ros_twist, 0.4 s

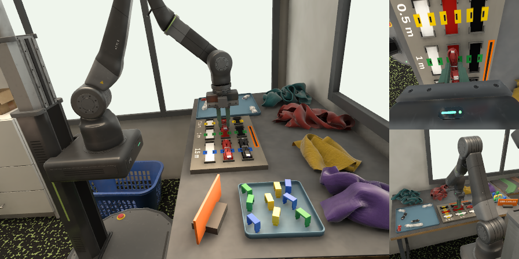R 528 14 59, 0 0 -100, 100 1 0, 18. Base. Camera 510 -841 433, -10 90 -41, 99 6 -11

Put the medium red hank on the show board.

twist: {linear: {x: 0.000, y: -0.001, z: -0.030}, angular: {x: 0.00, y: 0.00, z: 0.00}}
gripper: {position: 0.000}
cmd_vel: {linear: {x: 0.000, y: 0.000}, angular: {z: 0.000}}
